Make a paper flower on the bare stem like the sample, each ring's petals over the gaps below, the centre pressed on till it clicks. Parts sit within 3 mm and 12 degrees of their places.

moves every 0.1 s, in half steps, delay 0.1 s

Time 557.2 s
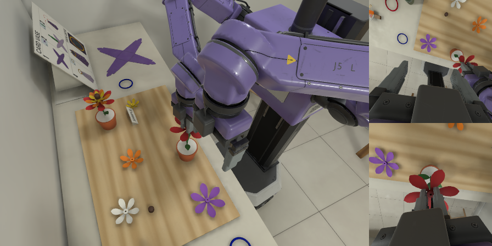C553 R502640346500600499431500573015e496566428 L513597304500600500449500586094e596553300

R500514500
R500514500
R500514500
R500512500
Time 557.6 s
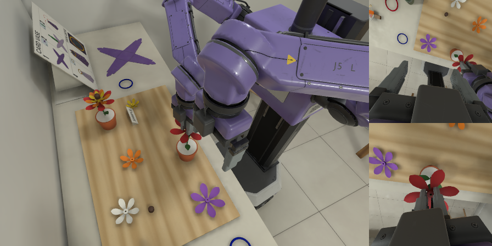C553 R502643346500600499431500573015e495567428 L513597304500600500449500586094e596553300

R500512500e494510496
R500512500
R500514500
R500514500
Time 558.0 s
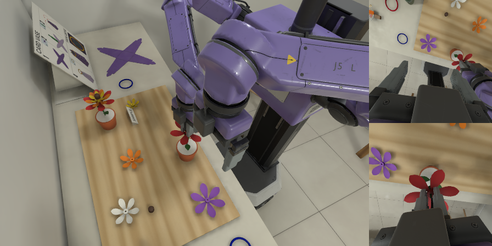C553 R502645346500600499432500573015e494568427 L513597304500600500449500586094e596553300

R500514500
R500512500
R500510500
R500508500
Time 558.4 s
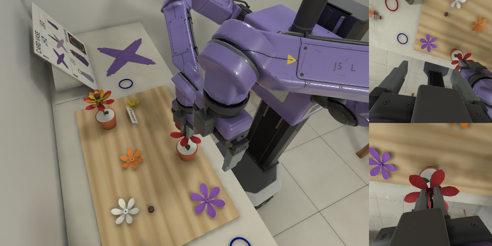C553 R502648347500600500432500573015e494569427 L513597304500600500449500586094e596553300

hold
R500500500
hold
hold
hold
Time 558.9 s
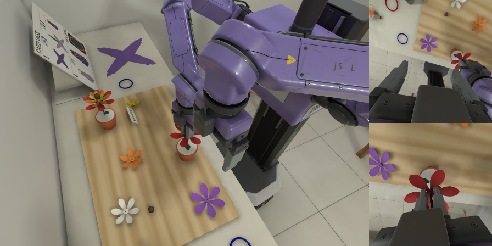C553 R502648346500600499432500573015e494569427 L513597304500600500449500586094e596553300

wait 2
R500500500500500500506
hold
R500498500
R500478500
R500448500
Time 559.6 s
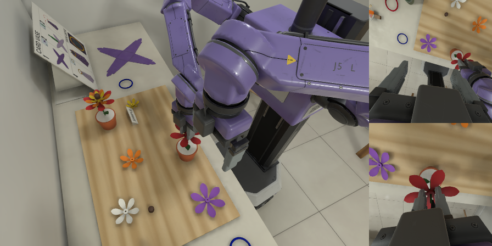C553 R502648347500600500432500573021e494568427 L513597304500600500449500586094e596553300

R481436497502504499500
R455446496502506499500
R422478491502512499500e490514498
R397506489500516500500e481532491
